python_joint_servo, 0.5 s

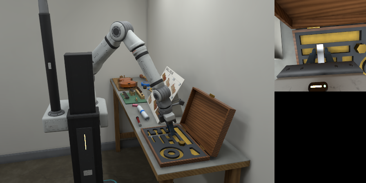R joints 131 41 107 27 24 -68, -278 -449 25, 2 -26 -97, -100 -5 -1, 29. Torso joints 551. Base. Camera -1338 -75 582, 94 -17 -29, -18 -98 -1
arm.servo_j([2.290, 0.724, 1.863, 0.474, 0.412, -1.187])
arm.gripper.move(0.029)
torso.move(0.551)
base.move(0.000, 0.000, 0.000)

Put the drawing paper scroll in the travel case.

arm.servo_j([2.227, 0.540, 1.958, 0.329, 0.486, -0.977])
arm.gripper.move(0.041)
